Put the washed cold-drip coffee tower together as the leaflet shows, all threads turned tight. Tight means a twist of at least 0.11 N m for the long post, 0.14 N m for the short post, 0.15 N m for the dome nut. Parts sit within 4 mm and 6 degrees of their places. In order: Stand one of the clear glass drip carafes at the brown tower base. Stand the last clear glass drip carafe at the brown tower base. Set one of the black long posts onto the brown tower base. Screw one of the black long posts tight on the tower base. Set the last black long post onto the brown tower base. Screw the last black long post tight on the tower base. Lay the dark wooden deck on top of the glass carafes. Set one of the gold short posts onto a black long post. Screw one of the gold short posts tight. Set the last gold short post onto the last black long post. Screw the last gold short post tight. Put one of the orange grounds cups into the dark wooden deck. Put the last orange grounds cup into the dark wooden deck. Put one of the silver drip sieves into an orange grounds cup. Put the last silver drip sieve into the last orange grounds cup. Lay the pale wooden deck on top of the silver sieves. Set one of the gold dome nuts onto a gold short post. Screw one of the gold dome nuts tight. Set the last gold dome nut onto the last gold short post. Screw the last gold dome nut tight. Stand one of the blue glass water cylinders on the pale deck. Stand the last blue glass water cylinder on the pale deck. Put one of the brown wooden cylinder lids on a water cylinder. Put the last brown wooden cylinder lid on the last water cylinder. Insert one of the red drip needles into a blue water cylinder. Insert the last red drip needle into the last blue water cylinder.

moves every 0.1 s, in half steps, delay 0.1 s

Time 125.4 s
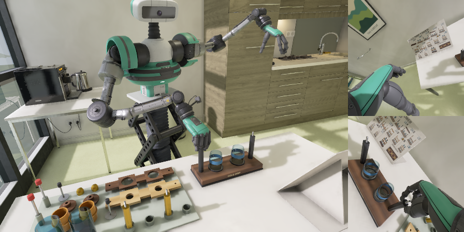C523 R521606419499600497569498428000t503537624i527557625m507545569r490542562l478541556e419572439 L629526526500600500438500578096t515512623i521394624m504394625r487393622l472396602e572516606

Rt514513495i494487493
Rt514515494
Rt513517493i495485493
Rt512518493
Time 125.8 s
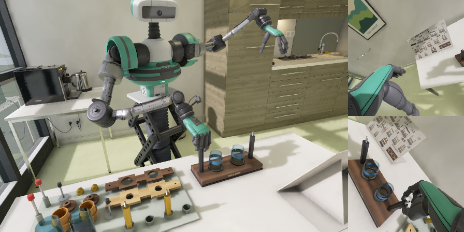C523 R521606419499600497569498428005t509533624i522561625m507545569r490542562l478541556e419572439 L629526526500600500438500578096t515512623i521394624m504394625r487393622l472396602e572516606

hold
Ri500482494
Rt502499500i497501500
Rt501496500i497504500
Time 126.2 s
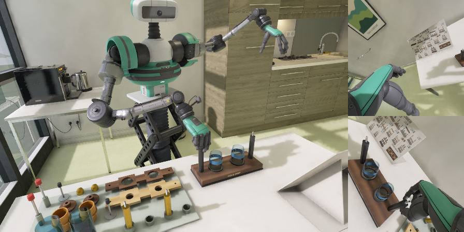C523 R521606419499600497569498428007t515532624i517563625m507545569r490542562l478541556e419572439 L629526525500600500438500578096t515512623i521394624m504394625r487393622l472396602e572516606

Rt500496499i499504499
Rt496497499i504502499
Rt489501500i510499500
Rt485505500i513495500
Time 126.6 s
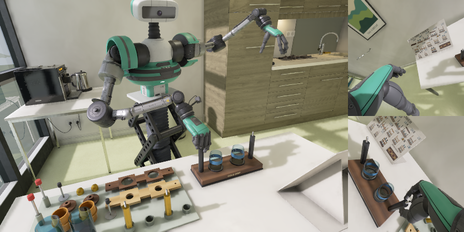C523 R521606419499600497569498428013t515528623i516567624m507545569r490542562l478541556e419572439 L629526526500600500438500578096t515512623i521394624m504394625r487393622l472396602e572516606

Rt487507500i511494500
Rt497509499i504491499
Rt507513499i496487498
Rt513516497i492483495
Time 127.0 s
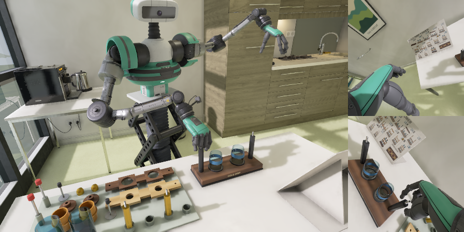C523 R521606419499600497569498428003t500534624i530560625m507545569r490542562l478541556e419572439 L629526526500600500438500578096t515512623i521394624m504394625r487393622l472396602e572516606

Rt515511499i493488496
Rt515511498
Rt515511497
Rt514513496i495487494
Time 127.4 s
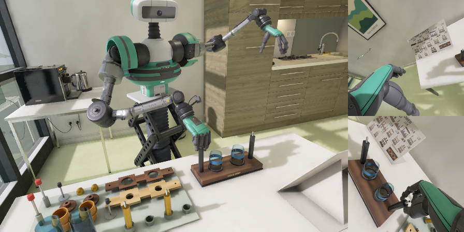C523 R521606419500600497569498428001t505535624i526558625m507545569r490542562l478541556e419572439 L629526526500600500438500578096t515512623i521394624m504394625r487393622l472396602e572516606

Rt514515494i495486493
Ri494485493
Rt513517493
Rt512518493i496483493
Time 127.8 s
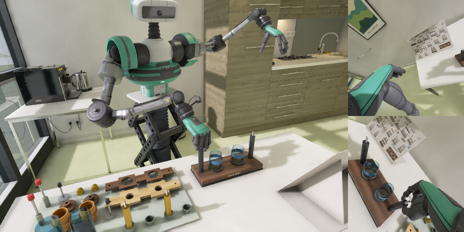C523 R521606419499600497569498428005t509533624i522561625m507545569r490542562l478541556e419572439 L629526526500600500438500578096t515512623i521394624m504394625r487393622l472396602e572516606

hold
Rt503500500i498501500
Rt501497500i499503500
Rt500496500i499505500
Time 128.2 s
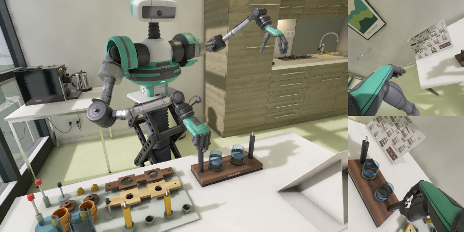C523 R521606419499600497569498428008t516531624i515563625m507545569r490542562l478541556e419572439 L629526525500600500438500578096t515512623i521394624m504394625r487393622l472396602e572516606

Rt498497499i502503499
Rt492499499i508500499
Rt487504500i513496500
Rt486507500i513493500
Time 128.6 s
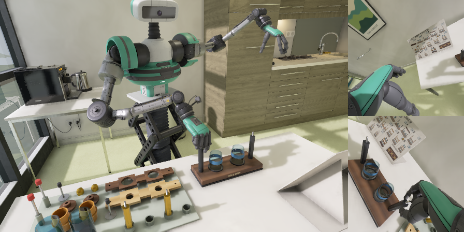C523 R521606419499600497569498428013t514528624i518567625m507545569r490542562l478541556e419572439 L629526526500600500438500578096t515512623i521394624m504394625r487393622l472396602e572516606

Rt492508500i507492500
Rt502511499i498489498
Rt511515498i493485496
Rt513516497i492484494
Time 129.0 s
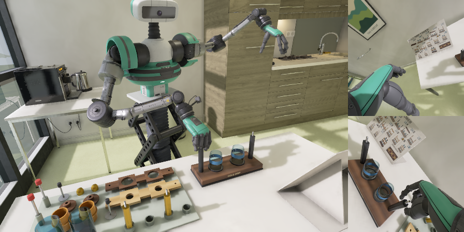C523 R521606419499600497569498428000t502536624i529558625m507545569r490542562l478541556e419572439 L629526526500600500438500578096t515512623i521394624m504394625r487393622l472396602e572516606

Rt515511498i494488495
hold
Rt515512496i494488494
Rt515513495
